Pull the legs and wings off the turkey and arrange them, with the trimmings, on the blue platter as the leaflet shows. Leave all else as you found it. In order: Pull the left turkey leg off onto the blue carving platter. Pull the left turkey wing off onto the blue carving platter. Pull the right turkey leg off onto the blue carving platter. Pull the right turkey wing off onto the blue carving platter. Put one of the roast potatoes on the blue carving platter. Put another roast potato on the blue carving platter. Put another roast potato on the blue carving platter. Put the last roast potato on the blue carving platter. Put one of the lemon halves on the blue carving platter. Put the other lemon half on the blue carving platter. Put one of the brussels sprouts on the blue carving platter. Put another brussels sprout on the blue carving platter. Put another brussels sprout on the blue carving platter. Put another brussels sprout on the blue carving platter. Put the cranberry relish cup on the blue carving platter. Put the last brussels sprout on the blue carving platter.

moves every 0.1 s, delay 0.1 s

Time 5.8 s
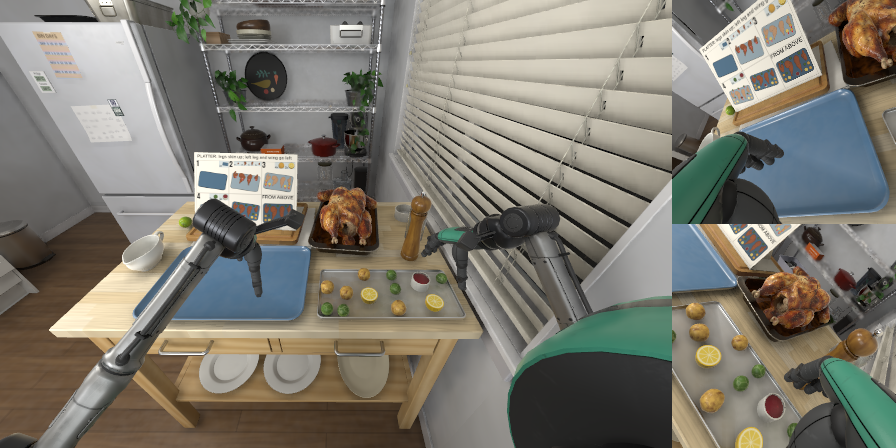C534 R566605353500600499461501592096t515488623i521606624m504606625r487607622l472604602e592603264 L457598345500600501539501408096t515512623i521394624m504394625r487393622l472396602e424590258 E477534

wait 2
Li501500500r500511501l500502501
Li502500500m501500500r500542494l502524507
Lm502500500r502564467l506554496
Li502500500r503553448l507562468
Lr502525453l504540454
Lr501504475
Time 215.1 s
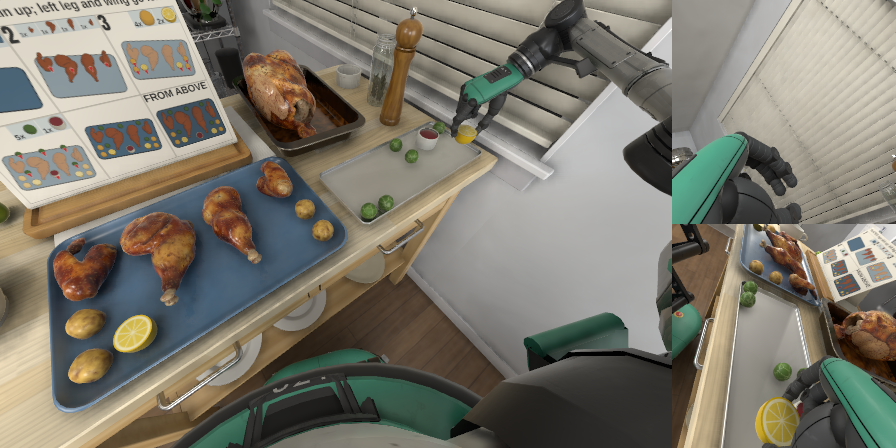C555 R579585374500600500402500480026t515518624i515573625m507545563r490543556l478542551e602539301 L439511338545550574475586457014t515468624i524438625m506439625r490460566l479461560e376525218 E486549

R461487470500484500500
R457490468500486500500
R455493466499487500500
R455494466499488500500t500518497
R454496466499489500500
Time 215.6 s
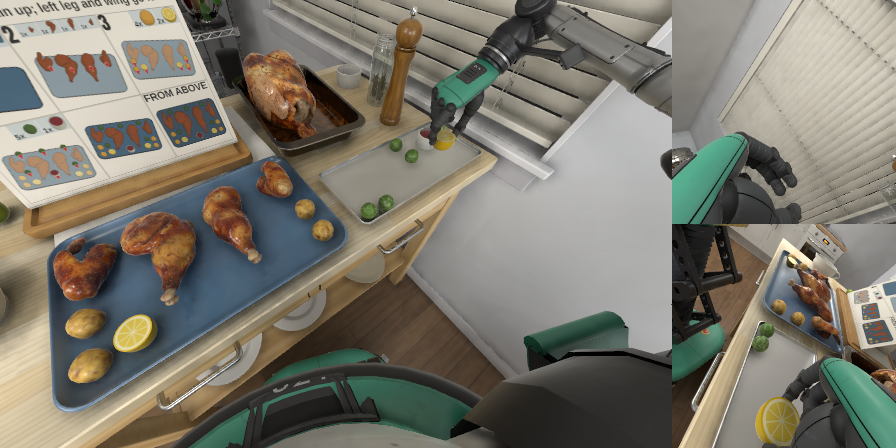C555 R560580360501600500409501458026t515518624i515573625m507545563r490543556l478542551e607538296 L439511338545550574475586457014t515468624i524438625m506439625r490460566l479461560e376525218 E486549

R454498466500490501500e501499500
R453499466500491501500e500498500
R454499466499491501500e496499504
R454500466499491500500
R454501466500490500500
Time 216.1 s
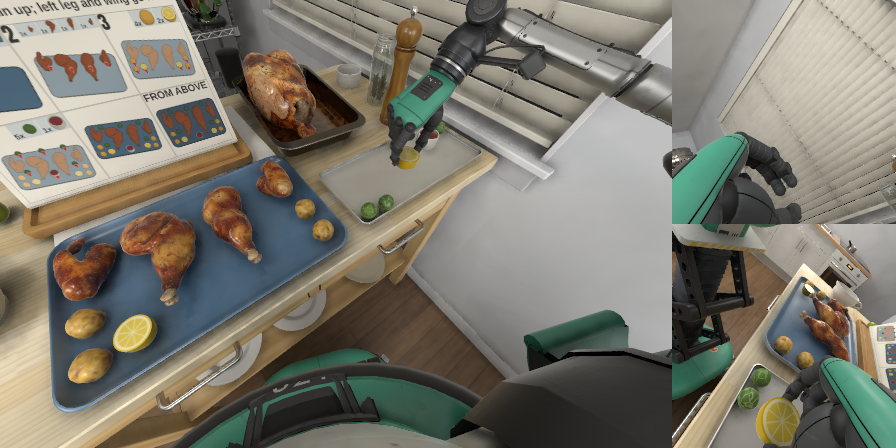C555 R536579343501600500418501443025t514518624i515573625m507545563r490543556l478542551e607538296 L439510338545550574475586457014t515468624i524438625m506439625r490460566l479461560e376525218 E486549

R454501467500490501500
R454502467499490501500
R454504466499491501500e479502516
R455505466500490501500e477501516
R455505467500489501500e474501517
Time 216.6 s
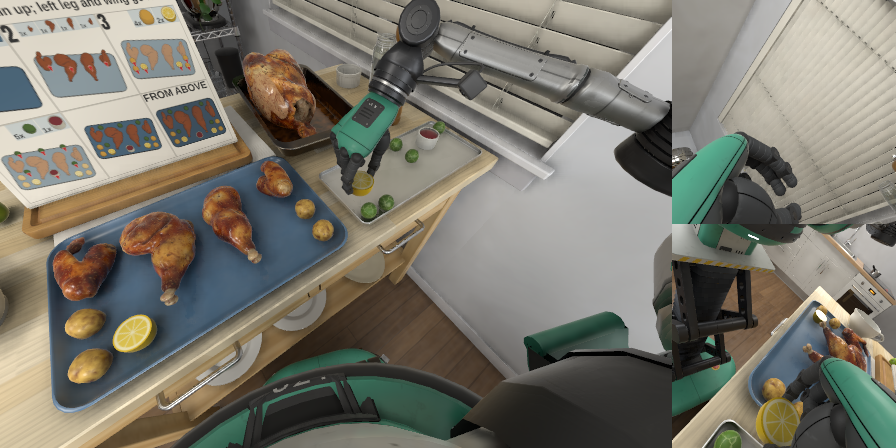C555 R512581325501600500429500429025t514518624i515573625m507545563r490543556l478542551e599539303 L439510338545550574475586457014t515468624i524438625m506439625r490460566l479461560e376525218 E486549

R455507467500488500500
R455509467500487500500
R457512469500485501500
R466517475500484501500
R477522482500484501500
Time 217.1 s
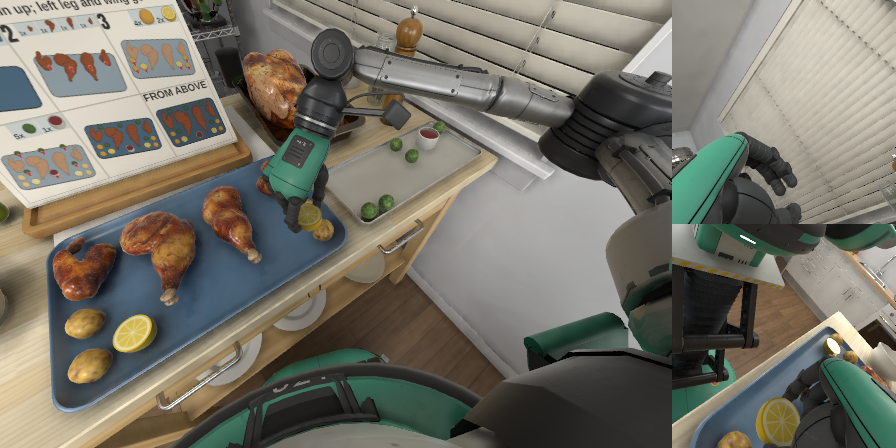C555 R490586308500600500449500414025t514518624i515573625m507545563r490543556l478542551e582542312 L439510338545550574475586457014t515468624i524438625m506439625r490460566l479461560e376525218 E486549

R488524491500490501500t502518496i502484497e482509504
R496526497500496500500t502514498i502488498e494509500
R500522500t501505499i501496499e499507499
R501516500t500499500i500500499
R501508500t499498500i499501500
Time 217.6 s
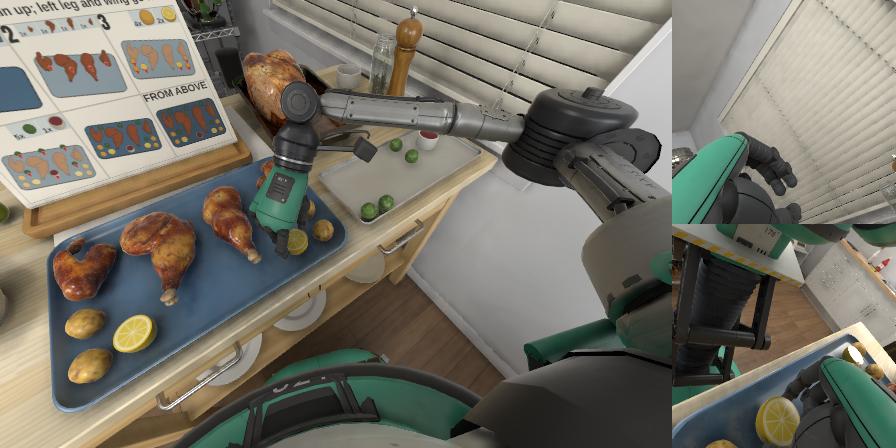C555 R485598305501600500460500409026t515518624i515574625m507545563r490543556l478542551e573547314 L439510338545550574475586457014t515468624i524438625m506439625r490460566l478461560e376525218 E486549

Rt500498500i500501500
Rt500498500i500502500
Rt500495500i500505500m500500502r500499501l500499501
Ri500505500m500499506r500497503l500499504
Rt501498500r500498506l500499503
